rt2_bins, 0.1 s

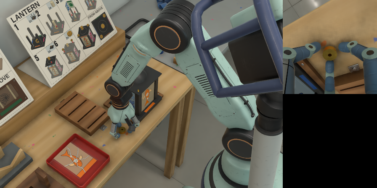R 383 -70 15, 0 0 -100, 96 28 0, 38, tips 0 -27 147, 23 13 146, -23 13 146. Base. Camera 59 656 1099, 22 -63 -74, -94 -33 0

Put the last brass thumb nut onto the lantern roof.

0 128 128 128 128 128 128 198 128 133 128 125 127 128 131 126 128 128 128 128
